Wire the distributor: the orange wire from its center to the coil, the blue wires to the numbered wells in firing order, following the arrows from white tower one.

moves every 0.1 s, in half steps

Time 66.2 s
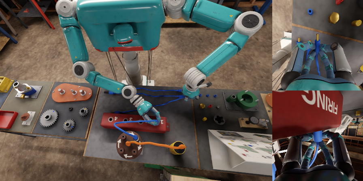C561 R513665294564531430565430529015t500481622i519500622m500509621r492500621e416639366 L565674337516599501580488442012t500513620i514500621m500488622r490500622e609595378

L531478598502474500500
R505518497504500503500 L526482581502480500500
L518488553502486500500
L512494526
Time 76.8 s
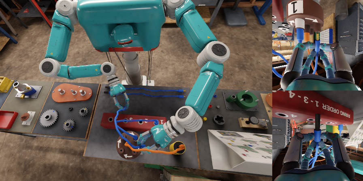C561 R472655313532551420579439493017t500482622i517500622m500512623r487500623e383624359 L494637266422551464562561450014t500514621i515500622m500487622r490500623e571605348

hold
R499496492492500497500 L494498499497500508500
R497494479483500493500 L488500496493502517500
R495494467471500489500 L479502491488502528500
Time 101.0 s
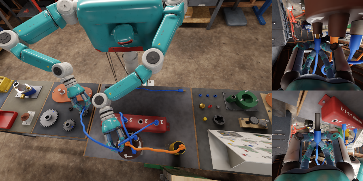C561 R421648312535563431583445492015t500482622i517500621m500511622r489500622e340598382 L470641264535525410559569542016t500516623i517500623m500487622r488500623e510613352

L502506502502502500500t500486492i480500489m500519489r519500488
L502510498508510503500t500479487i471500481m500527481r528500480
L505514495515516506500t500478487i469500479m500529479r530500478
L505516495517502507500t500478487
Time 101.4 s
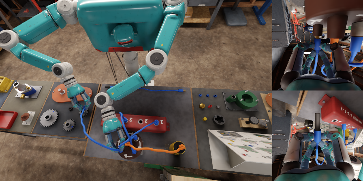C561 R422648312535563431583445493015t500482622i517500621m500511622r489500622e340598382 L470642263529530409560568541015t500516623i517500623m500488622r489500623e515613350

L501514496512484502500m500529479r530500478
L500514500500490498500
L504514503492510497500
L506514503488520498500
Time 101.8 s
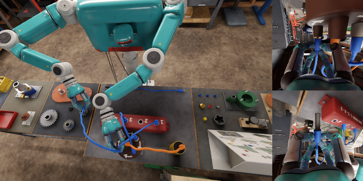C561 R421648312535563430583445493015t500482622i517500621m500511622r489500622e340598382 L470642263531530410560567543015t500515623i517500623m500488622r489500623e513613351

L506514503488520498500
L502514500496498499500
L501512496506474501500
L501512496510482502500
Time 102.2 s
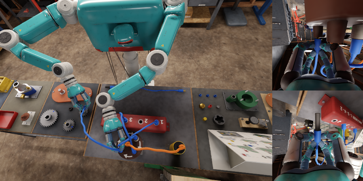C561 R422648312535563430583445493015t500482622i517500621m500511622r489500622e340598382 L470642264532526409560569540014t500515623i517500623m500488622r489500623e512614351

L505512497508504503500
L506512499506512503500
L504512499
hold
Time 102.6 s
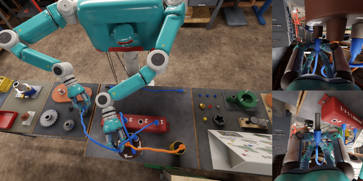C561 R422648312535563430583445493015t500482622i517500621m500511622r489500622e340598382 L470642263528528408561568540014t500515623i517500623m500488622r489500623e515614350

hold
L502518500492494501500
L499524504482488499500
L499524504484490498500
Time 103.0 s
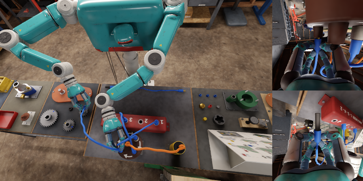C561 R422648313535563430583445493015t500482622i517500621m500511622r489500622e340598382 L470643264533521408560571537015t500515623i517500623m500487622r489500623e511615352

L500522500494496499500
L502520498508508503500
L505518497517518507500
L505516495523518508500e559494475
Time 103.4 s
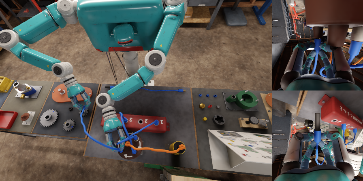C561 R422648313535563430583445493015t500482622i517500621m500511622r489500622e340598382 L470643264528522407561571535015t500515622i517500623m500487623r489500623e515616351

L505516495523516508500e545492481
L503516494523514508500
L503516496519508507500
L498512500504492501500
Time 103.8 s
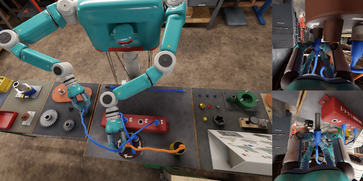C561 R422648312535563430583445493015t500482622i517500621m500511622r489500622e340598382 L471643263519536408561569539014t500515623i517500623m500488622r489500623e523614347

L496514501491480495500
L498514502488486496500
L500514500492500499500
hold
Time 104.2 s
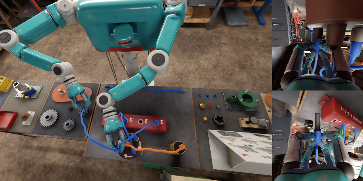C561 R422648312535563430583445493015t500482622i517500621m500511622r489500622e340598382 L470644264527527408561570538014t500515623i517500623m500487622r489500623e516615350

hold
hold
L500512498502500500500
L500510500
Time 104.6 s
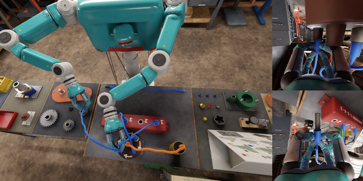C561 R422648312535563430583445493015t500482622i517500621m500511622r489500622e340598382 L470644264526527407561570537014t500515623i517500623m500487622r489500623e517615350

L500502500
L500492502
hold
L500492502
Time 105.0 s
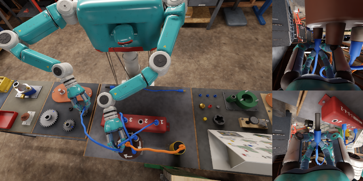C561 R422648312535563431583445492015t500482622i517500621m500511622r489500622e340598382 L470643264526528408561569538014t500515623i517500623m500488622r489500623e518614349

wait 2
L500494502t500481488i471500480m500527481r527500480
L498496502t500489494i482500490m500515491r514500490
Lt500500499i497500498m500499499r498500498
L497496504t500504501i502500500m500493501r492500501
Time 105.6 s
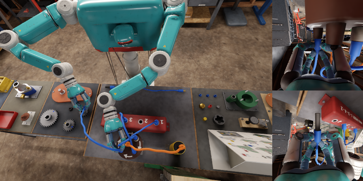C561 R422648312535563431583445492015t500482622i517500621m500511622r489500622e340598382 L470643264526528408561570538018t500517623i517500623m500486622r487500622e517615349

L494496513m500493501r492500501
L489492531502500500500t500502500i502500500m500493501r492500501
L483488560512502504500i501500500m500497501
L475482585523506506500r496500500e528494488
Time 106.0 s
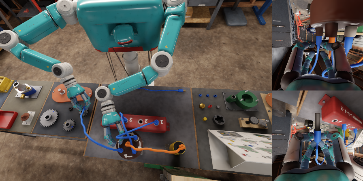C561 R421648312535563431583445492015t500482622i517500621m500511622r489500622e340598382 L467642273524534409560568541027t500520623i519500623m500480624r479500623e520615349

L473478599530518505500m500501500e543490484
L474478603532532501500t500504500i505500500m500496499r496500500
L480480600531544499500t500513500i513500500m500488499r489500500
R502496502 L481482594527550498500t500514500i515500500m500486500r488500500
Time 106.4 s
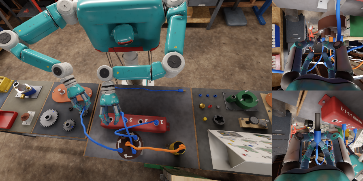C561 R422648312535563431583445492015t500482622i517500621m500511622r489500622e340598382 L461638294501553415571559538040t500527623i526500623m500474623r472500623e531614345

R509498505500502500500 L484484589525554496500
R523502508498506500500 L491486588525556496500m500494500e560492493
R556508515494518499500 L506488582523556495500e567492496
R590512518488528498500 L521490576521558495500e577492500
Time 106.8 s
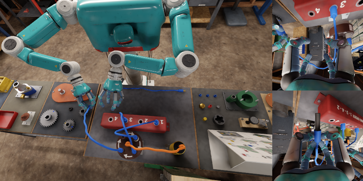C561 R430650314529561426582444486015t500482622i517500621m500511622r489500622e345604378 L460636313471568432584551515055t500534623i535500623m500466623r465500623e544612344

R611516515486534496500 L540496569519558493500
R612518509486534496500 L560500560517558493500
R593516502488530498500e621568450 L580504547513556492500
R571512499490522498500e600542467 L597508537511552492500
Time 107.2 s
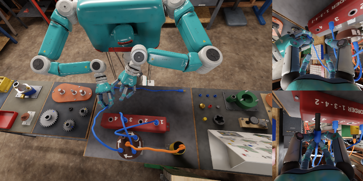C561 R451654315512553416576440473015t500482622i517500621m500511622r489500622e370623364 L474637325452577457587546484056t500534623i535500623m500466623r465500623e567610347

R543506499494512499500 L605514528512550490500
R518504501498506500500 L602524520513546484500
L588538508516538474500
L568554494522528465500
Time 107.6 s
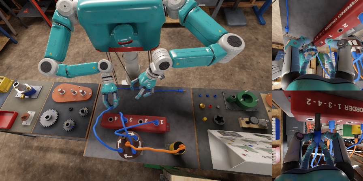C561 R455655314508551415574440471015t500482622i517500621m500511622r489500622e378626362 L495645329455587482585536462056t500534623i535500623m500466623r465500623e588605357

L539572484523514459500
L514584478519504458500
L500578484511500469500
R500496502 L499560494504498484500
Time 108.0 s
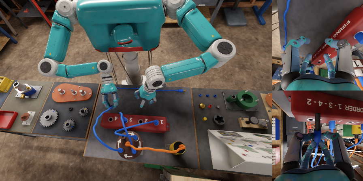C561 R455655314509552415574439471015t500482622i517500621m500511622r489500622e378626362 L498662325478597494591518462056t500534623i535500623m500466623r465500623e579607352

L502536500
L500514502
L498500500500500500500
hold
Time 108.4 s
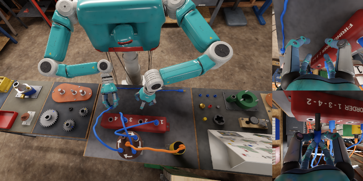C561 R455655314509552415574439471015t500482622i517500621m500511622r489500622e378626362 L498665325479598495591518463056t500534623i535500623m500466623r465500623e578609352

hold
hold
R497496493490500498500
R491494480480498499500
R485494467472498498500
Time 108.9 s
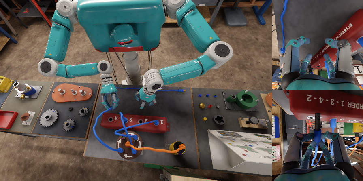C561 R454654312509545411574437476015t500482622i517500621m500511622r489500622e377627363 L498665325479598495591518463056t500534623i535500623m500466623r465500623e578609352

R482494459466500497500
R484496459468500497500
R485500463474498498500 L502498502
R490502476486498500500
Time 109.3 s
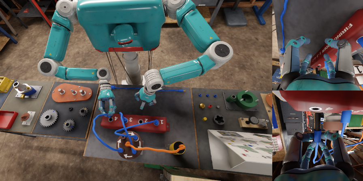C561 R450654303510524404573432491015t500482622i518500621m500511622r489500622e374629365 L498665325479598495591518463056t500534623i535500623m500466623r465500623e578609352

R495500491
R500500500498500500500e503496496
R500500502
hold
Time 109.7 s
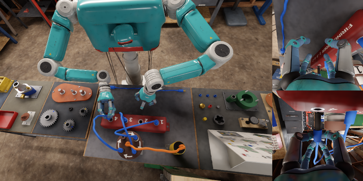C561 R450654301511522403573432493017t500481622i519500622m500511622r489500622e374629365 L499665325479598495591518463056t500534623i535500623m500466623r465500623e578609352

R500498502
hold
R502500502
hold
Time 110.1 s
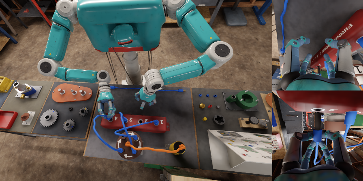C561 R450655301511522403573432493018t500480623i520500622m500511622r489500622e374629365 L498665325479598495591518463056t500534623i535500623m500466623r465500623e578609352

hold
hold
R499498504500504500500
R499502508498508498500
R499508506498506498500
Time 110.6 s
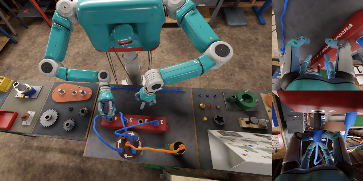C561 R449655302508522403572431491018t500480623i520500622m500511622r489500622e375630365 L498665325479598495591518463056t500534623i535500623m500466623r465500623e578609352

R499512504
R498512502500492500500
R498510502500484500500
R500504502500488500500
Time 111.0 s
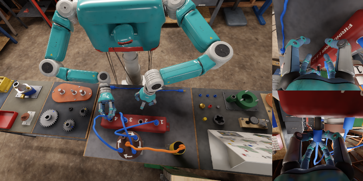C561 R449658302513521403572431494018t500480623i520500622m500511622r489500622e373631366 L498665325479598495591518463056t500534623i535500623m500466623r465500623e578609352

R500500502
R500498502500498500500
hold
hold
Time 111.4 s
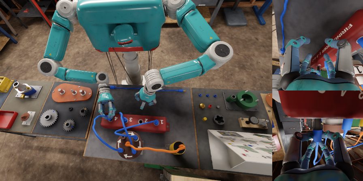C561 R449659302515521404572431496018t500480623i520500622m500511622r489500622e372630367 L498665325479598495591518463056t500534623i535500623m500466623r465500623e578609352

R502506502498510500500t500514494i482500491m500481489r518500489
R501516504494518499500t500520489i473500484m500473481r527500481
R499518506490504498500t500521488i472500483m500472479r528500479
R497520506490490500500t500521488i472500483
